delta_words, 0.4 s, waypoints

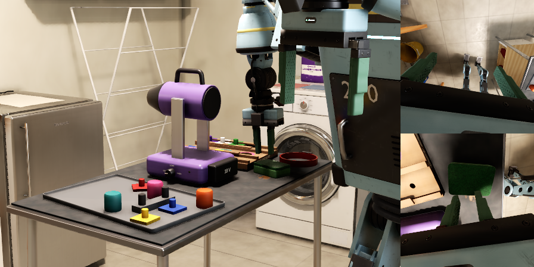R 189 409 1777, 7 100 -3, 84 -8 -53, 30. L 162 124 839, 0 100 0, -61 0 79, 110. Base. Camera 483, 0 20 98, 100 0 0

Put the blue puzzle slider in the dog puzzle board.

R left 61 down 10 near 138 cw 2 tipright 8 L right 0 tipaway 0 B500500500
